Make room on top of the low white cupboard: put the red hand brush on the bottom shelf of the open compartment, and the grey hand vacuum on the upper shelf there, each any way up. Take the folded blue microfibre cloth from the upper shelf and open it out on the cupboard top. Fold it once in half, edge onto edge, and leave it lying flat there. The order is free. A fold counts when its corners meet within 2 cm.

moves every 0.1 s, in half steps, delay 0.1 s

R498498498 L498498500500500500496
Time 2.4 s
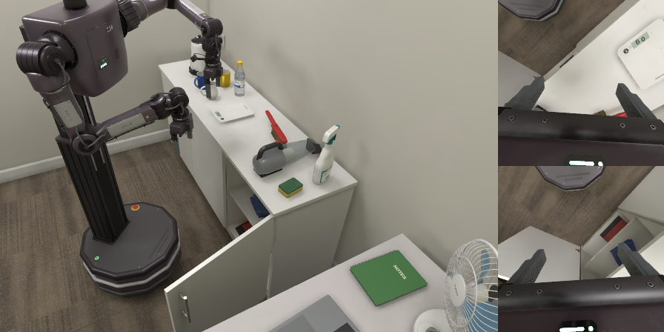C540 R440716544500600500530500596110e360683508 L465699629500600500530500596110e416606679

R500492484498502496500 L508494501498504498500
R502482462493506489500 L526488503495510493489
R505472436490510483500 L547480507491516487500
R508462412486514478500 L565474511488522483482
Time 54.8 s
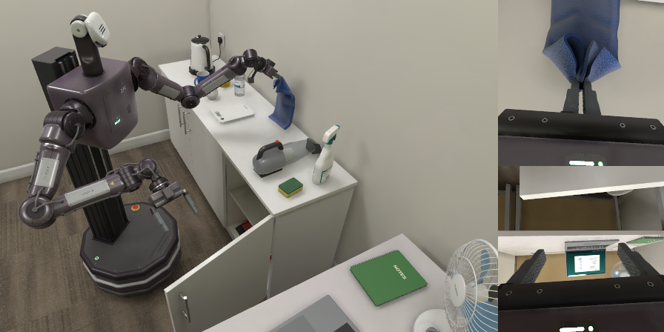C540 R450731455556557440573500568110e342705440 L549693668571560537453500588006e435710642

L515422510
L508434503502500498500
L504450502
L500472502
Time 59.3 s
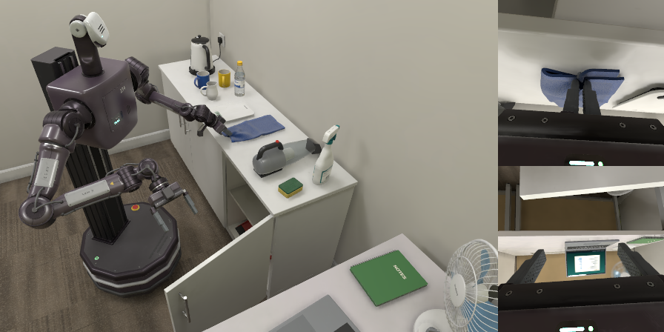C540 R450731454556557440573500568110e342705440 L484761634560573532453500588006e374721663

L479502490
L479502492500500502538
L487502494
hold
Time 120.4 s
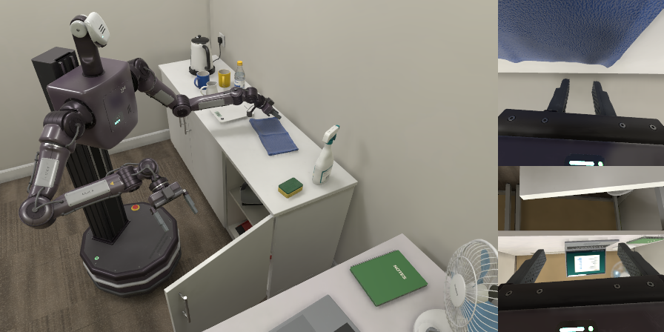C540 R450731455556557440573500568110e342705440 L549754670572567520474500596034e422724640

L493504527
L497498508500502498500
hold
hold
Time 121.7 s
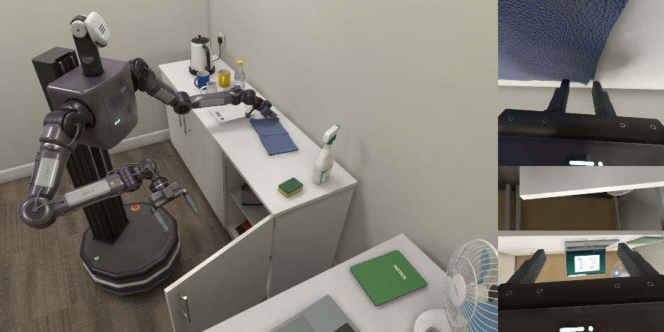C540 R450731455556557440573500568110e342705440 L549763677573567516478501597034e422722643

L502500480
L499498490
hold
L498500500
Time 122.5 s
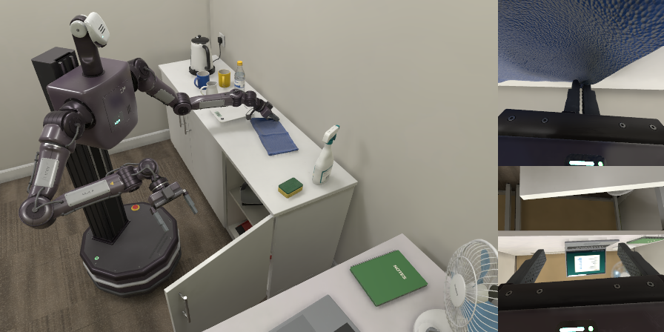C540 R450731454556557440573500568110e342705440 L549763673573567516478501597004e422723641

L492472499
L492466501
L494466501
L496476500
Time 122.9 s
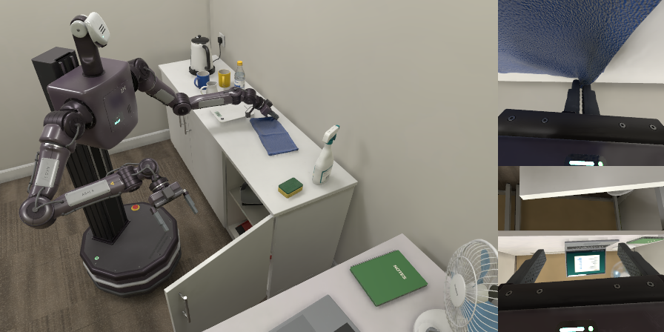C540 R450731455556557440573500568110e342705440 L548759673573567516478501597004e421723642

hold
hold
hold
L480498498502492500500
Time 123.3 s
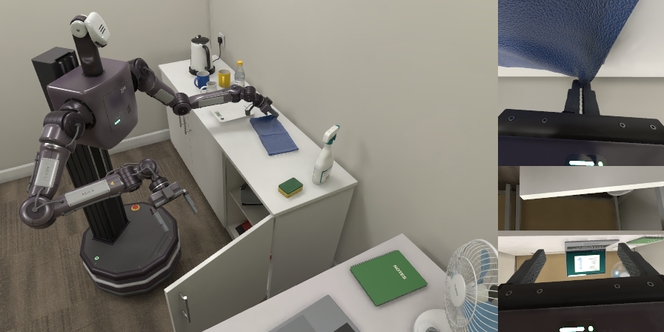C540 R450731455556557440573500568110e342705440 L548756673573567516478501597004e421723642

L464500498502486500500
L475516503502490500500
L495526510500496500500
L503520506
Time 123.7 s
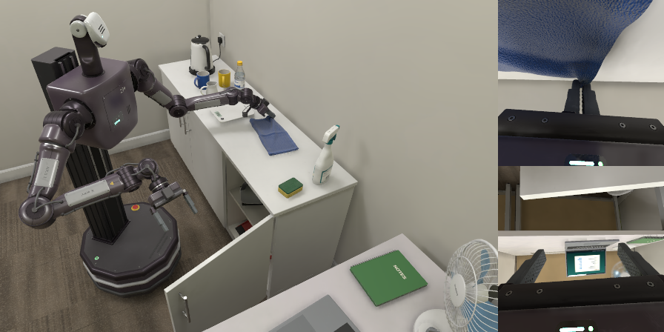C540 R450731454556557440573500568110e342705440 L544758674571567522471500596003e417726642

hold
L498496500
hold
hold
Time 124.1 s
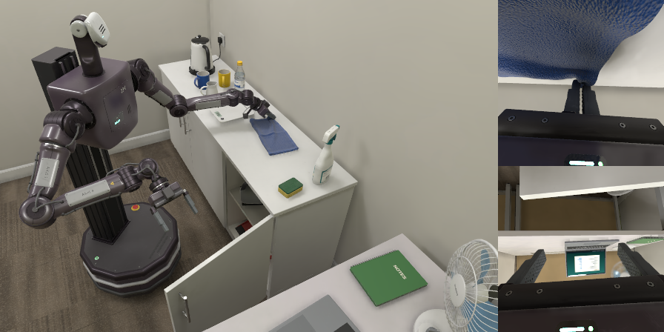C540 R450731455556557440573500568110e342705440 L544760674571567522471500596003e417726642

hold
L485498492
L470496485
L462496482
L464494482
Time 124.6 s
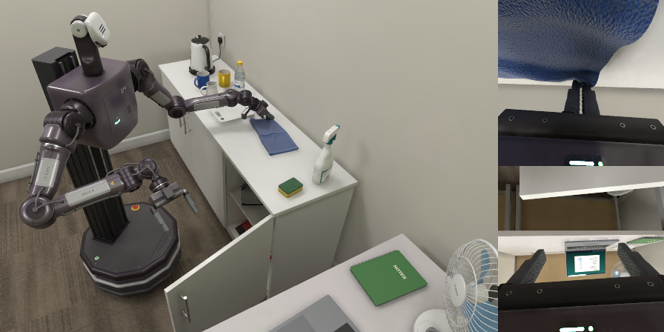C540 R450731455556557440573500568110e342705440 L540760672571567522471500596003e412729641

L466494482
L468496484
L479498492
L492498497
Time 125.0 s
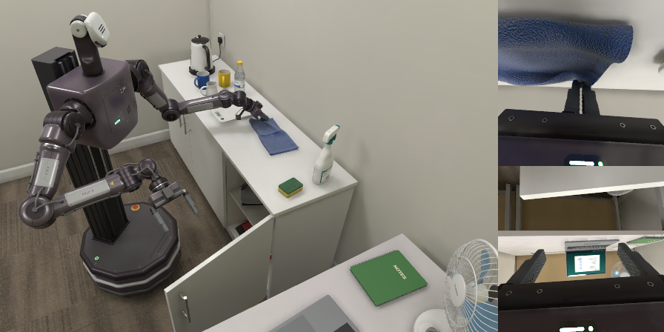C540 R450731455556557440573500568110e342705440 L534759669571567522471500596003e407732640

hold
hold
L493484491
L484466482
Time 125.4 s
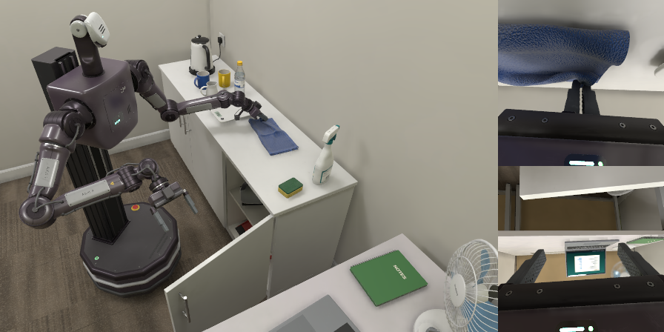C540 R450731455556557440573500568110e342705440 L533758668571567522471500596003e406732640

L477452471
L472444465
L468444460
L467448456
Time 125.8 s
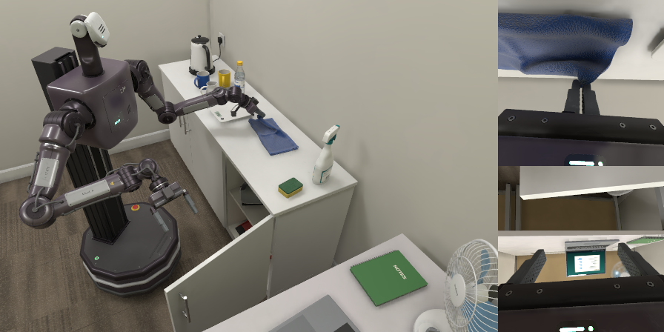C540 R450731455556557440573500568110e342705440 L527747660571567522471500596003e402735637

L463456452
L460466447
L458470445
L460474445
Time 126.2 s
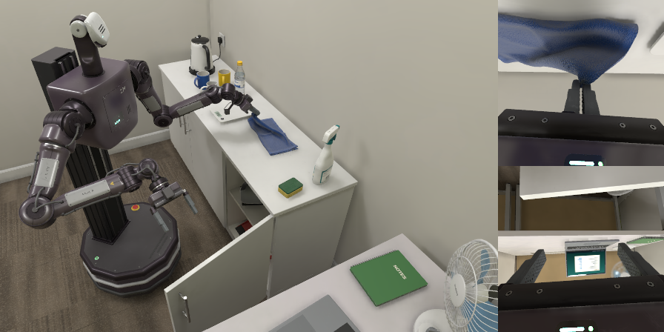C540 R450731454556557440573500568110e342705440 L518739649571567522471500596003e397737634

L467480454
L475486467
L486494482
L494498495
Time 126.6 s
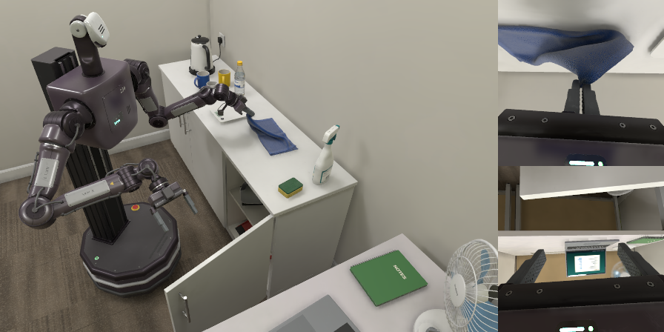C540 R450731454556557440573500568110e342705440 L513736641571567522471500596003e393738634

hold
hold
hold
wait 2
L508498515
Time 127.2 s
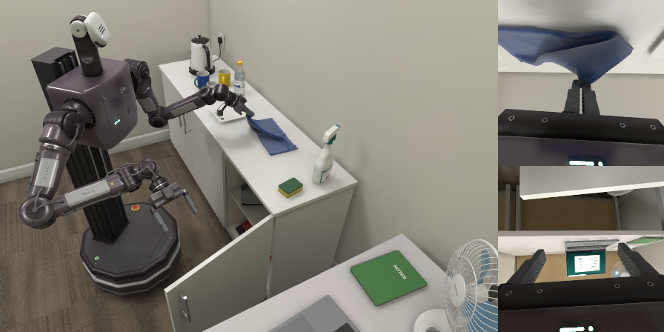C540 R450731454556557440573500568110e342705440 L513736641571567522471500596003e393738634

L521496532
L531498550
L538502558
L544508559
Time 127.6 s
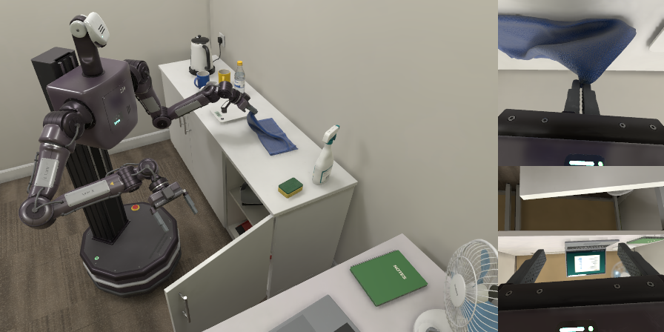C540 R450731454556557440573500568110e342705440 L519736649571567521471500596003e397737632

L546514557
L546522553
L547528547
L546532541
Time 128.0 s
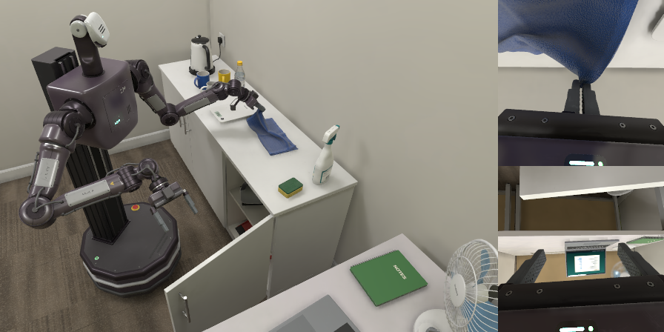C540 R450731455556557440573500568110e342705440 L529741661571567521471500596003e406734634

L540536535
L533540530
L528542523
L524544521
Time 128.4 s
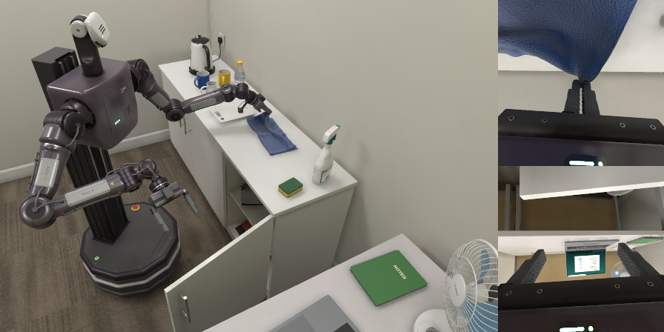C540 R450731455556557440573500568110e342705440 L539751669571567521471500596003e414729639

L524542519
L519534514
L513524509
L506512505
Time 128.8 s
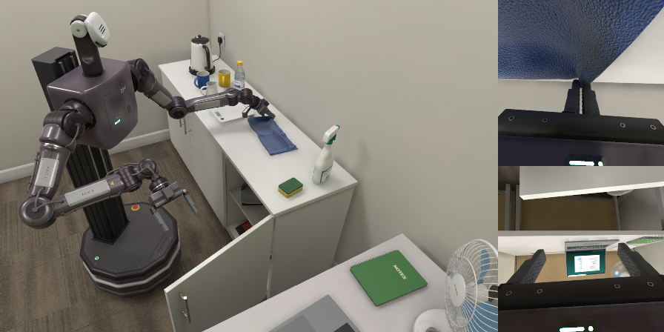C540 R450731455556557440573500568110e342705440 L544758673571567521471500596003e417727640

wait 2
L496498500
hold
L494484501
L490456503
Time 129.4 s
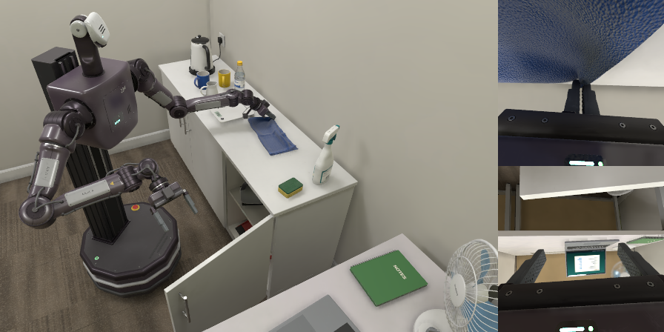C540 R450731455556557440573500568110e342705440 L544760673571567522471500596003e417727640

L486438502e499496508
L484434502
L488448503
L494476501
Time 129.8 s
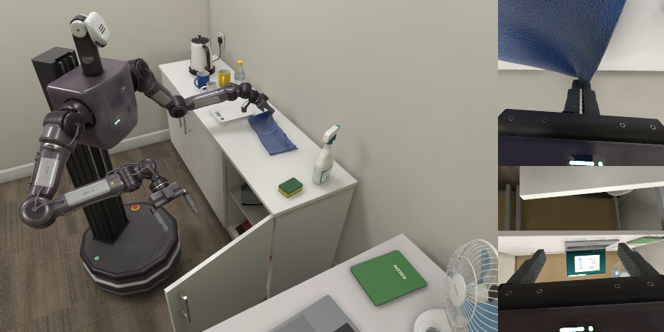C540 R450731455556557440573500568110e342705440 L541747674571567522471500596003e417726641

L498494500
hold
hold
hold
L500516498
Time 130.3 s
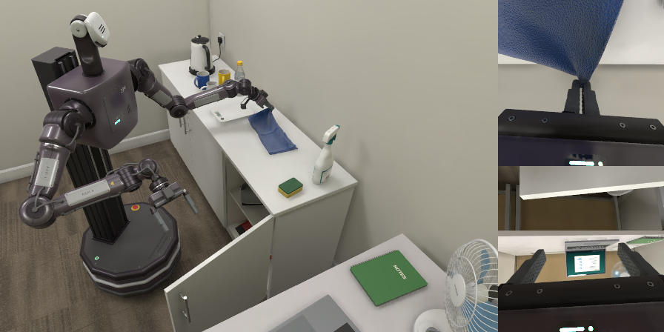C540 R450731455556557440573500568110e342705440 L541746674571567522471500596003e417726641

L504534496
L506542497
L506540499
L506540499
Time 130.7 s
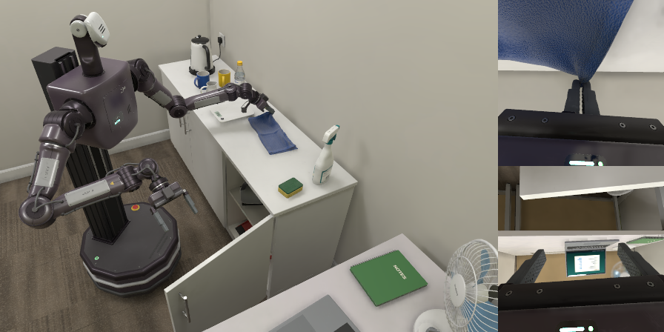C540 R450731455556557440573500568110e342705440 L542752674571567521471500596003e417726641

L504536496500500500530
L502520498
L500504498
hold
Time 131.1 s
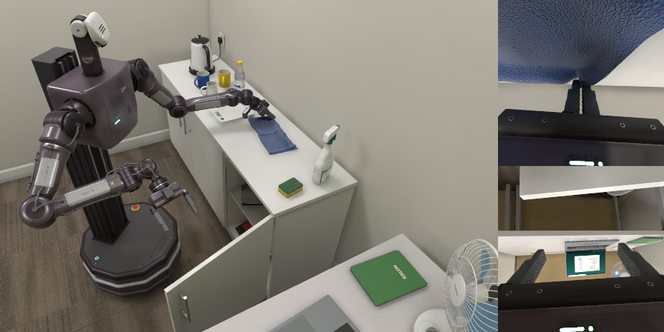C540 R450731455556557440573500568110e342705440 L544760673571567521471500596009e417726641

hold
hold
L496494500
L494476495
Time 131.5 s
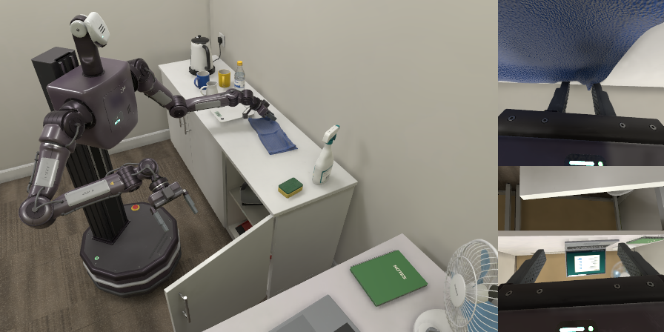C540 R450731455556557440573500568110e342705440 L544760673571567522471500596033e417726641

L493456489
L491446487
L491450489
L495470493
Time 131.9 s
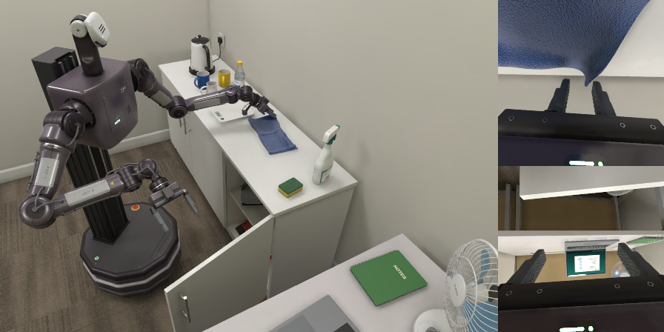C540 R450731455556557440573500568110e342705440 L543752672571567522471500596033e417727640

hold
L498496500
hold
L498498498
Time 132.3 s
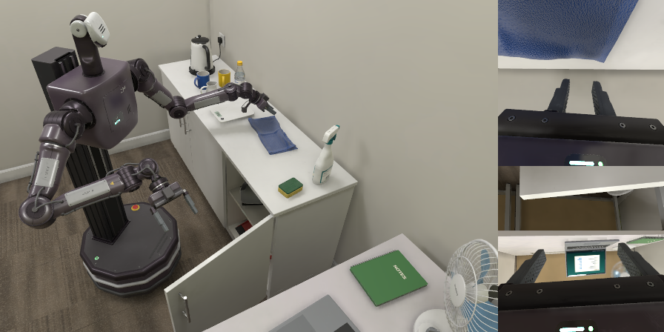C540 R450731455556557440573500568110e342705440 L542748671571567522471500596033e417727640

L504498478500498500500
L513496455
L524494432500496500500
L527496416500494500500
